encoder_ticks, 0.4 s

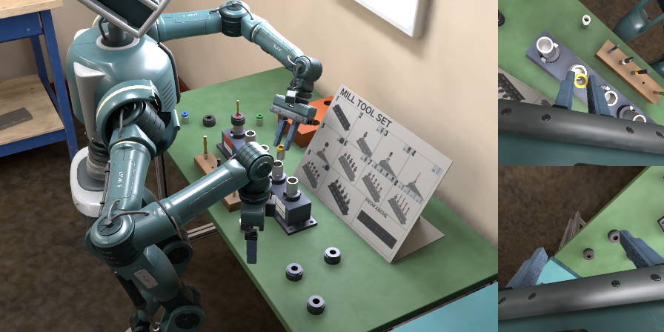R joints 120 109 -107 127 -91 105 -143, 261 -450 1030, 0 0 -100, 29 96 -1, 110. L joints 92 7 -98 73 -55 75 -78, 419 -87 1000, -39 -34 -86, -67 74 1, 20. Torso joints 432. Base. Camera 35 -1441 2014, 17 77 -61, 98 -21 0
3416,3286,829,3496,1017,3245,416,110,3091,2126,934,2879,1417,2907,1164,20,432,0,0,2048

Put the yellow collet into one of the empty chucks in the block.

3416,3286,828,3496,1017,3245,416,110,3092,2121,934,2889,1415,2900,1178,10,432,0,0,2048
